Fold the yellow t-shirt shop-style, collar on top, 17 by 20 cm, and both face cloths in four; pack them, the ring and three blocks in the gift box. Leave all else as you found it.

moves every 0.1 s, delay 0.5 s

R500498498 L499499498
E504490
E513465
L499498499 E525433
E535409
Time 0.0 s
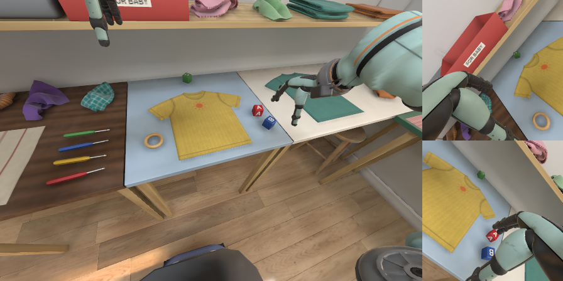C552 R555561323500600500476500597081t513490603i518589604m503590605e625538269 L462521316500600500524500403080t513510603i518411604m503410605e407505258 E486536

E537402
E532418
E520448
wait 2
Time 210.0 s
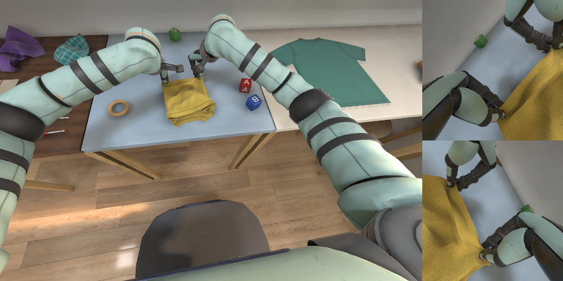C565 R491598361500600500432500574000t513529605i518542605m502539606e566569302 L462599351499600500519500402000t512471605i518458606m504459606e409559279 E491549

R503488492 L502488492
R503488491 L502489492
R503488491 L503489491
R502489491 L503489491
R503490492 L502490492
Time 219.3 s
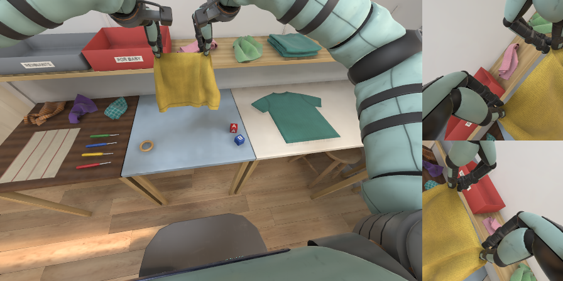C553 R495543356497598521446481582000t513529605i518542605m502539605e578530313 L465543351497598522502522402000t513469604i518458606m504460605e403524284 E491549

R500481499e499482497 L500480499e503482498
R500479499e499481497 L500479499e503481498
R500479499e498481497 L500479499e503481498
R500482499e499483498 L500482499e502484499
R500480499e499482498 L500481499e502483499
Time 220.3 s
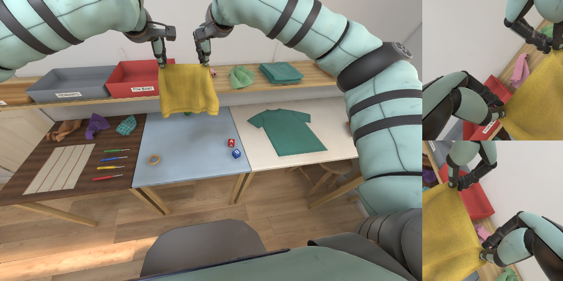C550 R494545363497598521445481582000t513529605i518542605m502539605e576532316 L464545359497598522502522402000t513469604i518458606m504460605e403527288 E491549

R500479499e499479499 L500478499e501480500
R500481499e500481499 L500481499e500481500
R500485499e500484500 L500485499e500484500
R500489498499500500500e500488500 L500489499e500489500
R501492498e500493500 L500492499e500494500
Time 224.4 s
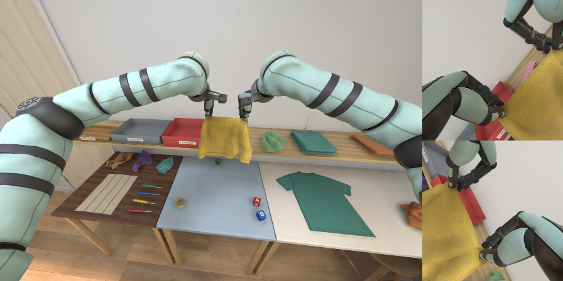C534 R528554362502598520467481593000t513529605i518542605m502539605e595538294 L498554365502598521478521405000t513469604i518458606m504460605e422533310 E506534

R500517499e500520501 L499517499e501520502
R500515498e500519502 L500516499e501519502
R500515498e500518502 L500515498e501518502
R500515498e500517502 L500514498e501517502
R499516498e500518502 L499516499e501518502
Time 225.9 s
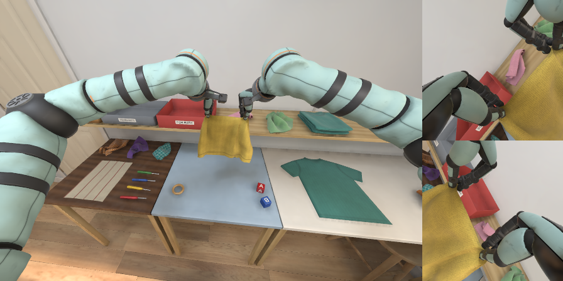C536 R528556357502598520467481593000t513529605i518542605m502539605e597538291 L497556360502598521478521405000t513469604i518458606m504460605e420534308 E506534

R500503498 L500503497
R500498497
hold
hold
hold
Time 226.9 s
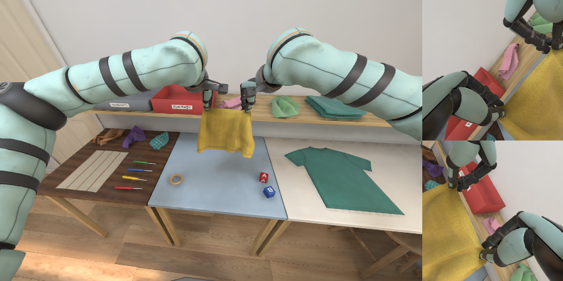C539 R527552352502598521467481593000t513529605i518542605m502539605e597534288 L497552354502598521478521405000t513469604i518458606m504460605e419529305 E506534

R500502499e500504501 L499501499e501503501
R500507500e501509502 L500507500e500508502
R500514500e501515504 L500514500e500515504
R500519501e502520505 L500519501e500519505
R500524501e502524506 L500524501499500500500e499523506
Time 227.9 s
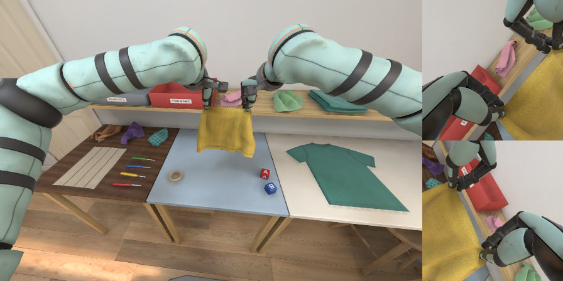C540 R527552349502598520467481593000t513529605i518542605m502539605e598534286 L496552352502598520478520405000t513469604i518458606m504460605e418529303 E506534

R500519499e502523508 L500520499e500523508
R499521500e502524508 L500520499e500523508
R499519499e501522508 L500518499e499521508
R500516498e502520507 L500516498e499518507
R500517498e503520507 L499517497e500519507
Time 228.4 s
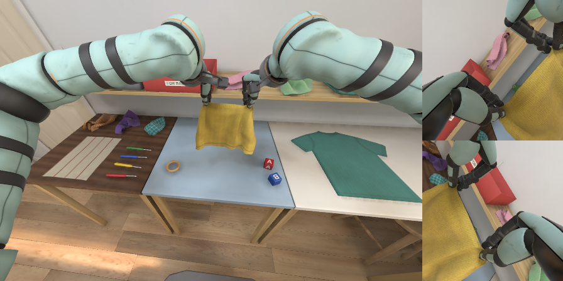C543 R526551342502598520467482593000t513529605i518542605m502539605e599532282 L496551345502598520478520405000t513469604i518458606m504460605e417527299 E506534

R500518498e503521507 L499519498e500521507
R500519498e503522508 L500519499e500522508
R500517498501500500500e502521508 L500516498e500520508
R500511497e501517506 L500511497e500515505
R499503496e500509504 L500504496e500509503
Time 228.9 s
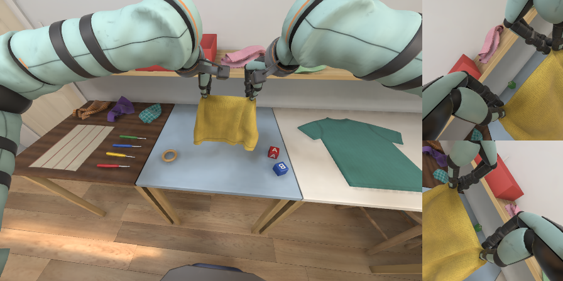C547 R525548334502598520467482593000t513529605i518542605m502539605e600529278 L495548337502598520478520405000t513469604i518458606m504460605e415523294 E506534

R499498496 L500499496e500503501
L499497497501500500500
R500499498
L500501499
R500501500500500500500
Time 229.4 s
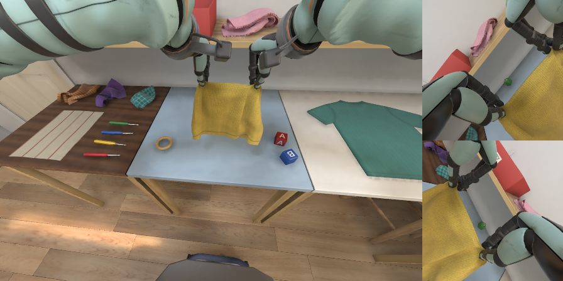C551 R524541325502598520467481593000t513529605i518542605m502539605e600521272 L494541327502598520478520405000t513469604i518458605m504460605e414515288 E506534

hold
hold
hold
E498502
E489512
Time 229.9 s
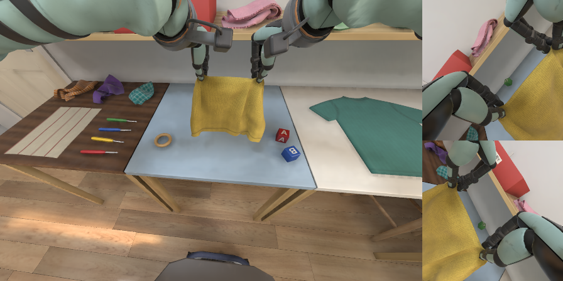C551 R524539324502598521467481593000t513529605i518542605m502539605e600520272 L494539326502598521478521405000t513469604i518458606m504460605e414513287 E506534

E478523
E475525
hold
R500499499
hold
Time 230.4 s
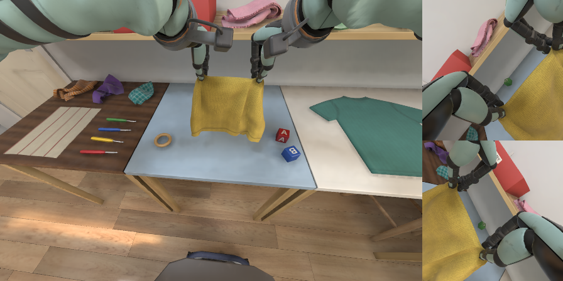C551 R524539324502598521467481592000t513529605i518542605m502539605e600520271 L494539326502598521478521405000t513469604i518458606m504460605e414513287 E506534

hold
hold
hold
hold
hold
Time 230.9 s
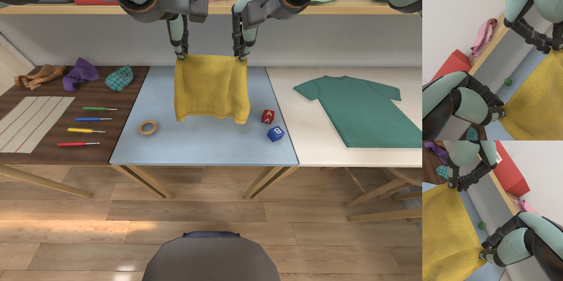C557 R514538327500598521458481589000t513529605i518542605m502539605e595518282 L484537327500598521487521403000t513469604i518458606m504460605e408511280 E500540

hold
hold
hold
hold
hold
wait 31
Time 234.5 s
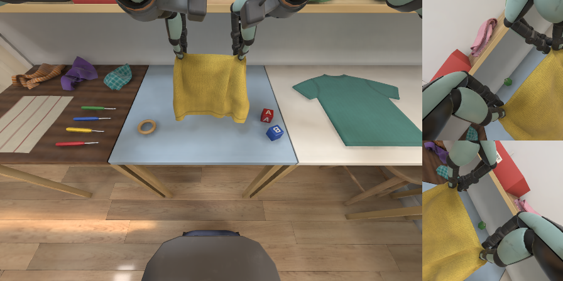C557 R514538327500598521458481589000t513529605i518542605m502539605e595518282 L484538327500598521487521403000t513469604i518458606m504460605e408511280 E500540

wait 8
R500500501 L499500501
R499502505501500500500 L499502505501500500500
R499504509502500500500 L499505509
R499506512502500500500 L499506512502501500500
R499507513502500500500 L498507513
R499507514502500500500 L498508514502500501500
R498508515503500500500 L499507514503500500500
R498508515503500500500 L499507515503500500500
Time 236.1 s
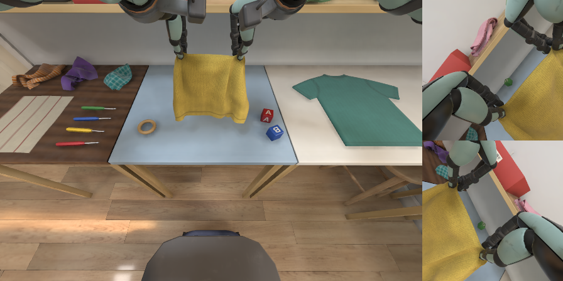C557 R514539330500598522458480589000t513529605i518542605m502539605e594519283 L484539329500598522487521403000t513469604i518458606m504460605e408513281 E500540

R499507515502500500500 L498507515503500500500
R499507514502500500500 L498508515503500500500
R498507514503500500500 L498507515
R499507515503500500500 L498507515502500500500
R499507515503500501500 L499507515503500500500
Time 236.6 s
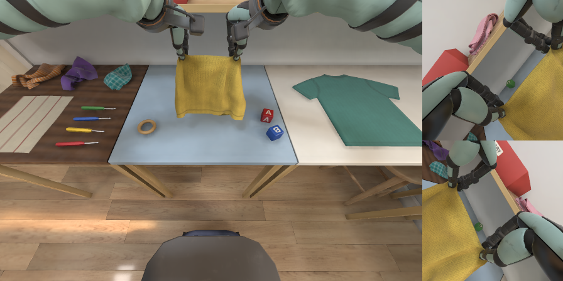C557 R513544338500597526458477588000t513529605i518542605m502539605e593524286 L483544338500597525486525404000t513469604i518458606m504460605e408518283 E500540

R499507515503500500500 L498507515503500500500
R499506515503500500500 L498506515503500500500
R499506515 L499507515
R499507516502500500500 L499507515502500500500
R498507516 L498506515503500500500
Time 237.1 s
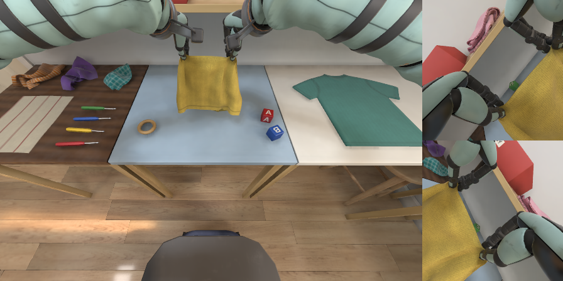C557 R513548346500596529458474587000t513529605i518542605m502539605e591528287 L482548346500596529486528405000t513469604i518458606m504460605e409523285 E500540

R498506515502500500500 L499506515
R499506515503500500500 L499506515502500500500
R499506515503500500500 L499506515503500500500
R500506515503500500500 L499506515
R499506514 L499505515502500500500
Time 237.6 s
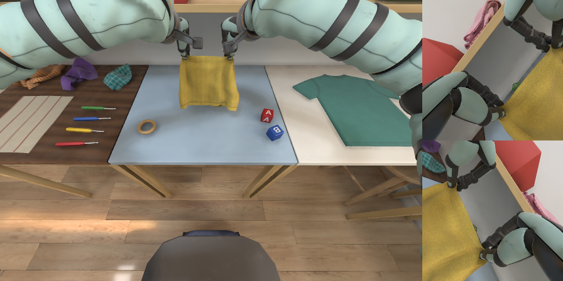C557 R512553357500595532458471586000t513529605i518542605m502539605e587534290 L481553356500594533486532406000t513469604i518458606m504460605e411529287 E500540

R499505513502500501500 L499505513502500500500
R499503510 L499503509502500500500
R500501506501500500500 L499501506
R500499502
L500499499
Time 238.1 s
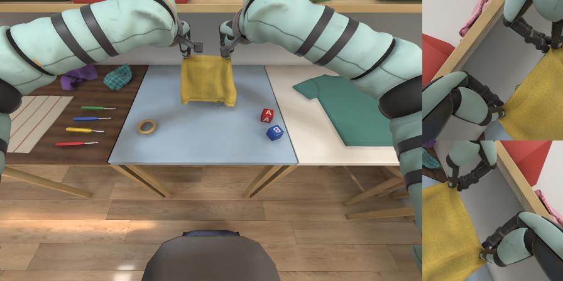C557 R511558366500593536458467585000t513529605i518542605m502539605e583538292 L481558366499593536486535407000t513469604i518458606m504460605e413533289 E500540

hold
hold
L500498499
hold
hold
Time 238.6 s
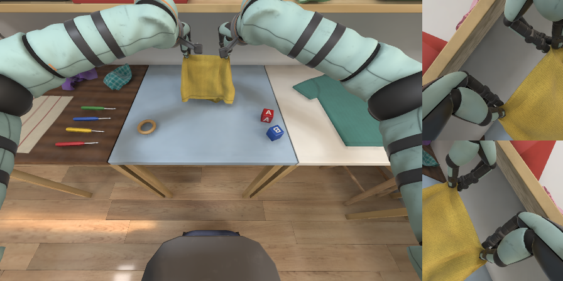C557 R511559369500593537458466584000t513529605i518542605m502539605e582540293 L480559369499593537486537408000t513469604i518458606m504460605e415535290 E500540

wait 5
R501501498 L500500497
R501503496 L500503496
R500506494 L500506495
R500508493 L500508493
R501509492 L500508492
R500508490 L501508491
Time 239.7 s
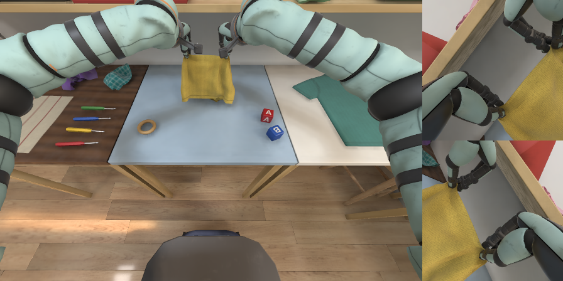C557 R511559369500593537458466584000t513529605i518542605m502539605e582540292 L480559369499593537486537408000t513469604i518458606m504460605e414535290 E500540

R500507489499500500500 L501508489499500500500
R500507489498500500500 L500507488498499500500
R500506487498500500500 L500505487497500500500
R501505486497500500500 L500504487497500500500
R501504486497500500500 L500504486498500500500e497499499
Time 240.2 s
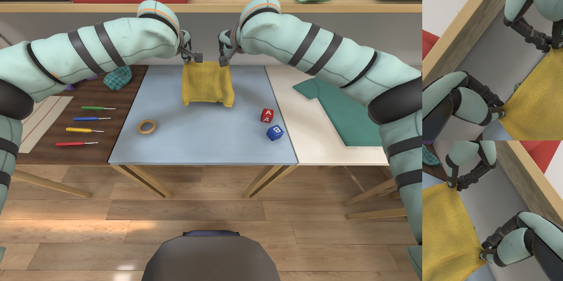C557 R511564366500593537458466584000t513529605i518542605m502539605e584542292 L480564366499593537487537408000t513469604i518458606m504460605e413537289 E500540

R500505487497500500500 L500505486498500500500e497499499
R500505487497500500500e502499499 L500505487497500500500
R500505487497500500500 L500505487497500500500
R500505487 L500505487497500500500
R500506487498500500500 L500506487497500500500
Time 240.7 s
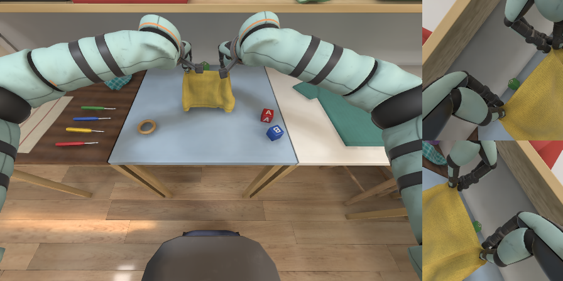C557 R511568361500594534458468585000t513529605i518542605m502539605e587544291 L480568361499594534487534407000t513469604i518458606m504460605e411538289 E500540

R500506487497500500500 L500506488
R500506487497500500500 L500506488498500500500
R500506488497500500500 L500506487497500500500
R500506488 L500506487497500500500
R500506488498500500500 L500506488497500500500
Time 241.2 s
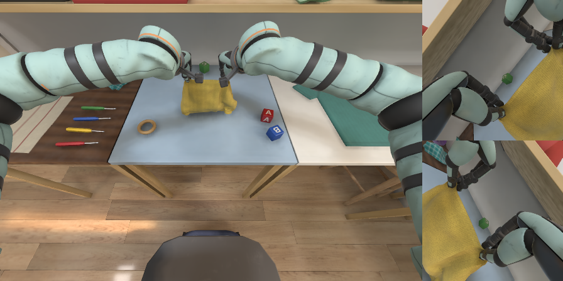C557 R511572354500595530458472587000t513529605i518542605m502539605e589544290 L480571354499595530487529405000t513469604i518458606m504460605e409538288 E500540

R500506487497500500500 L500506488
R501505488497500500500 L500506488498500500500
R500505490 L500505489498500500500
R500504492499500500500 L500504492498500500500
R500502494 L501502494
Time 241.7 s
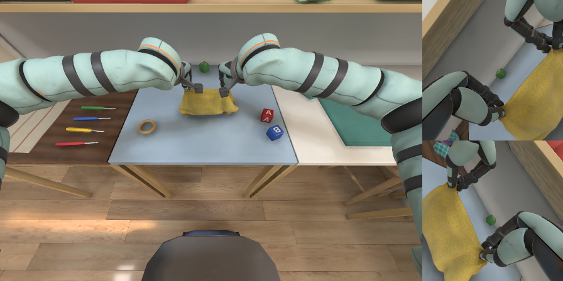C557 R511576347499597525458477588000t513529605i518542605m502539605e591545289 L480576347500597525487525404000t513469604i518458606m504460605e407539287 E500540

R500500496499500499500 L501500496499500500500
L500499498
hold
hold
hold
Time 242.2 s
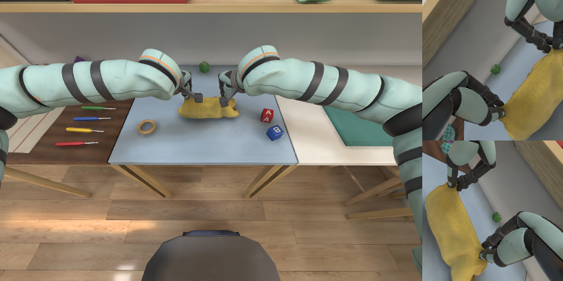C557 R511580342499598522459480589000t513529605i518542605m502539605e592546288 L481580342500598521487521403000t513469604i518458606m504460605e406540286 E500540

hold
hold
hold
hold
hold
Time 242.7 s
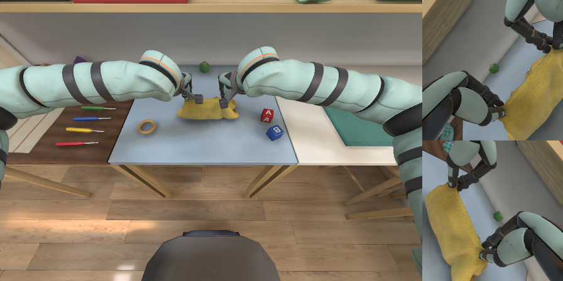C557 R511580342500598521458481589000t513529605i518542605m502539605e592546289 L481580341500598521487521403000t513469604i518458606m504460605e406540286 E500540

hold
hold
hold
hold
hold
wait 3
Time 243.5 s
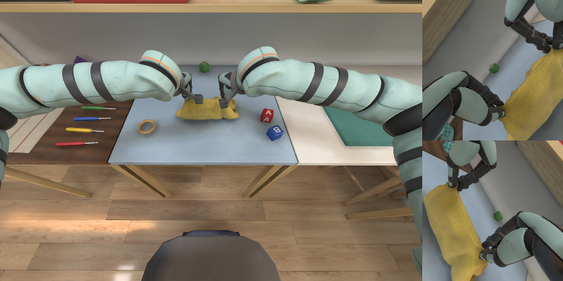C557 R511580342500598521458481589000t513529605i518542605m502539605e592546289 L481580341500598521487521403000t513469604i518458606m504460605e406540286 E500540

hold
R500499497 L500499496
R500500494499500500500 L500500494
R500501490498500500500 L500501491499500500500
R500502488498500500500 L500502488498500500500
R501503487498500500500 L500503486497500500500
R500504486498500500500 L500503486
R500504486497500500500i498484492 L500503486498500500500
R500504486497500500500 L500504486497500500500
R501504486497500500500t503526490 L500504486497500500500
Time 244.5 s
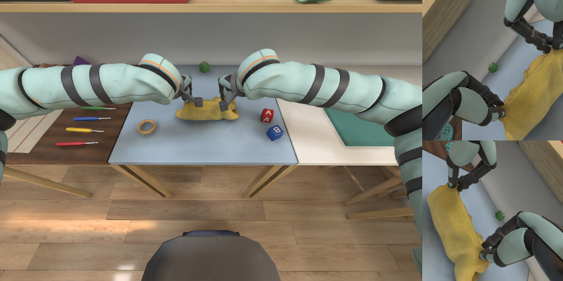C557 R511581338500598519458483589000t513529605i518542605m502539605e593546288 L481581338500598519487519403000t513469604i518458606m504460605e405540286 E500540

R500504486 L500504486498500501500
R500503486498500500500 L500504486498500500500
R500504486497500500500 L501504486497501500500
R500504486497500500500 L500504487497500500500
R500504487498500500500 L500504487498500500500
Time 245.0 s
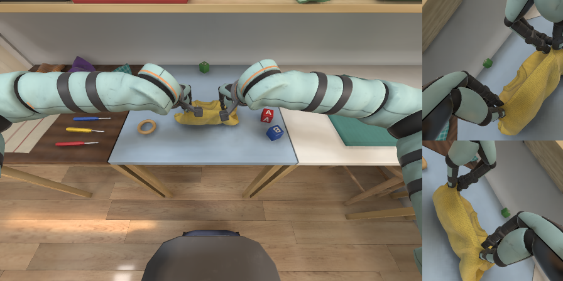C557 R511584331500599515458487590000t513529605i518542605m502539605e594547287 L481584331500599515487515402000t513469604i518458606m504460605e404540285 E500540

R500505486498500500500 L500505486498500500500
R500505486498500500500m502492496 L501505486498500500500
R500505486498500500500 L501505486498500500500
R500505487498500500500 L500505486498500500500
R500506487498500500500m499491495 L500506487498500500500
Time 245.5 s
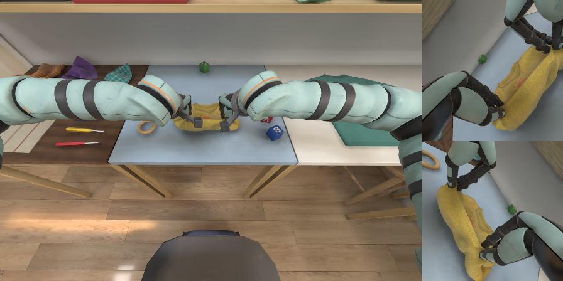C557 R511587324500599511458490590000t513529605i518542605m502539605e595547287 L481587324500599511487511401000t513469604i518458606m504460605e403540285 E500540

R500506487498500500500 L500506487498500500500
R500506486498500500500 L500506487498500501500
R500506487498500500500 L500506487498500500500e501500501
R500506488498500500500 L500506487498500500500
R501507488498500500500 L500507488497500500500
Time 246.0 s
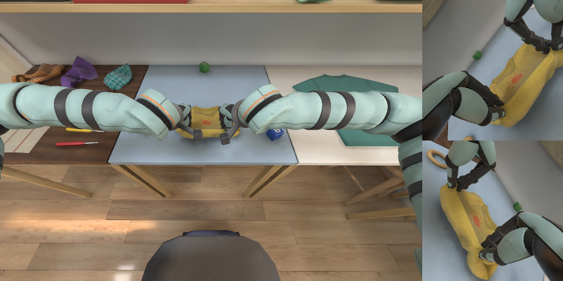C557 R511591317500600507459494591000t513529605i518542605m506540606e596549287 L481591316500600507487507401000t513469604i518458606m504460605e403541285 E500540

R500507488498500500500 L501507489
R500508489498500500500 L501508489498500500500
R500508490498500500500 L500508490
R500508491 L500508491499500500500
R500506493499500500500 L500506493499500500500
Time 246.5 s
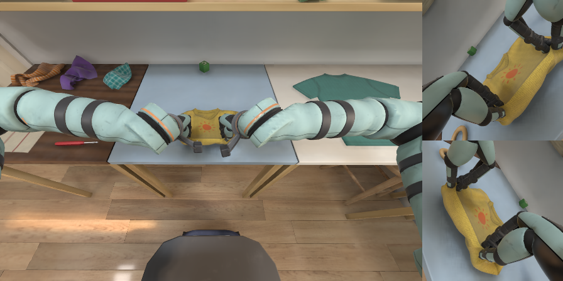C557 R512595310500600503459497591000t513529605i518542605m505539606e596550286 L481595310500600503487503401000t513469604i518458606m504461605e403541285 E500540

R500504495 L500504494499500500500
R500501496
R500499498e500497500
hold
hold
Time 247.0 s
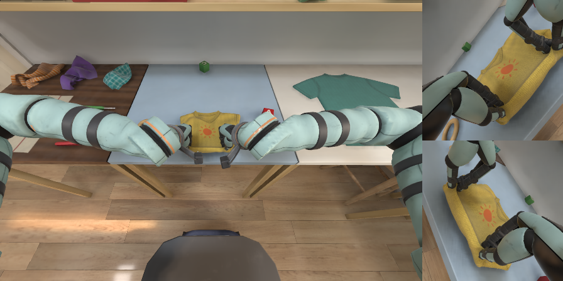C557 R512600305500600501459499591000t513529605i518542605m505539606e596553286 L481600305500600501487501401000t513469604i518458605m504461605e404544286 E500540

hold
R500496500 L500496500
R499493502 L500493502
R499489503 L499489503
R498486504 L499486504
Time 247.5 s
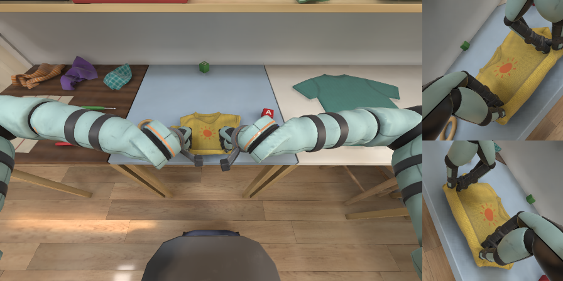C557 R512601305500600500459500591000t513529605i518542605m505539606e596553286 L481601305500600500487500401000t513469604i518458606m504461605e404545286 E500540

R498485505500499500500 L499485505
R499484504 L498484505
R499483504 L498483504
R499483503 L499483503
R499483502500500499500 L499483502
R498483501 L499483501
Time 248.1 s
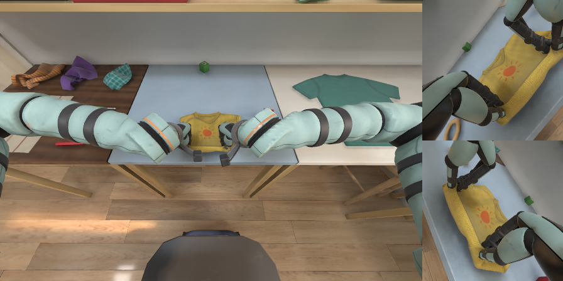C557 R511596307500600500459500591000t513529605i518542605m505539606e596549287 L481596306500600500487500401000t513469604i518458605m504461605e403541285 E500540

R498483500 L499483500
R499483499 L499483499
R499482498 L499482498
R499482498 L499482498
R499482497 L498482497
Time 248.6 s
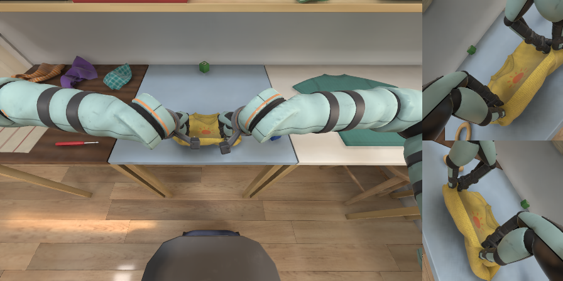C557 R510588309500600500458500591000t513529605i518542605m505539606e595543287 L480588309500600500487500401000t513469604i518458605m504461605e402535284 E500540

R498482497 L498482497
R498483497 L499482497
R499483497 L500482497
R500482497 L500483497
R500483496 L499484496
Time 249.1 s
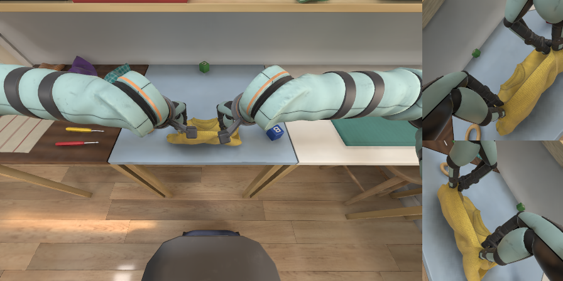C557 R510579309500600500458500591000t513529605i518542605m505539606e594536287 L479579309500600500487500401000t513469604i518458605m504461605e401529282 E500540

R500484496 L499484496
R500484495 L500484495
R500484494 L501484494
R500485492 L500484492
R500485490 L500485490
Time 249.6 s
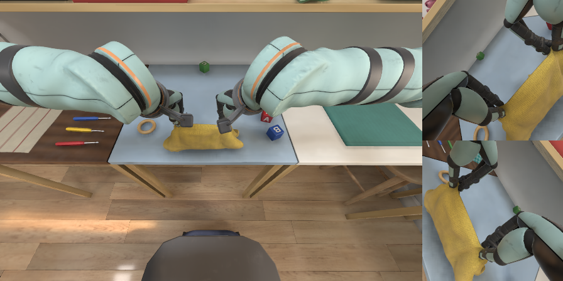C557 R509570308500600500458500591000t513529605i518542605m505539606e593530287 L479570308500600500487500401000t513469604i518458605m504461605e400523280 E500540

R500485489 L500486489
R500486490 L500486489499500500500
R500487490 L501487490
R500490491 L501490492
R500493494 L500493494
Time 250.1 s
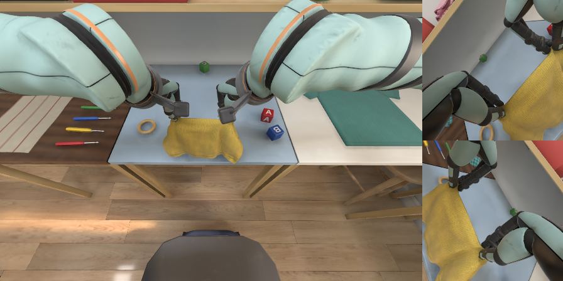C557 R509563305500600500458500591000t513529605i518542605m505539606e593524285 L478562305500600500487501401000t513469604i518458605m504461605e400518278 E500540

R500496496 L500496496
hold
hold
hold
L500498499
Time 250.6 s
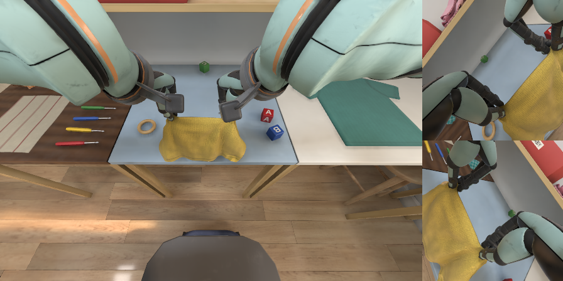C557 R509557300500600500458500591000t513529605i518542605m505539606e593519284 L479557300500600500487500401000t513469604i518458605m504461605e400513276 E500540

hold
hold
hold
hold
hold
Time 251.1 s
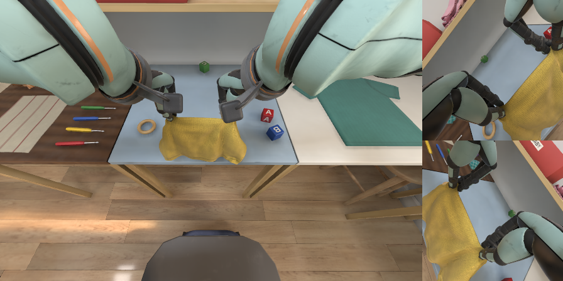C557 R509556300500600500458500591000t513529605i518542605m505539606e593518283 L479556299500600500487500401000t513469604i518458605m504461605e400513275 E500540

hold
hold
hold
hold
hold
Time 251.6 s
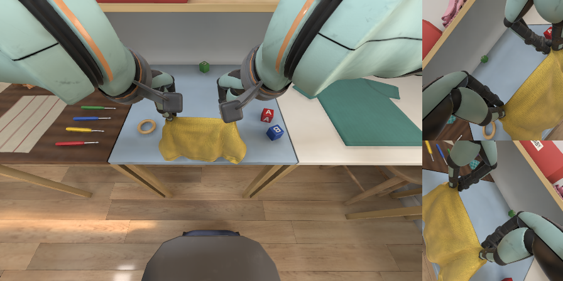C557 R509556300500600500458500591000t513529605i518542605m505539606e593518283 L479556300500600500487500401000t513469604i518458605m504461605e400513275 E500540

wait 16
R501498496498500500500 L501499496499500500500
R502499493497500500500 L501499492497500500500
R502499489495500500500 L502499488495500500500
R502499486493500500500 L502499486493500500500
R502500486492500500500 L502500486492500500500
R502502487491501500500 L502501487492500500500
R502503489491501500500 L502503489491500500500
R501503492492500500500 L501504491491501500500
R500505495493500500500 L501505495493501500500
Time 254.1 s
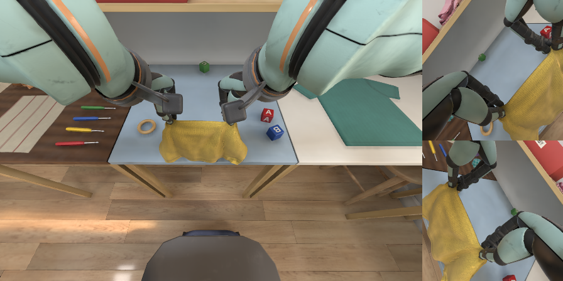C557 R509556297500600495458505591000t513529605i518542605m505539606e594518283 L479556297500600495487495401000t513469604i518458605m504461605e401512275 E500540

R500508496494500500500t502525489 L500508497495500500500
R501513497496500500500e501515505 L500513498496500500500
R500516498497500500500 L500516498497500500500
R500516499498500500500 L500516499498500500500
R500514499498500500500 L500513499498500500500
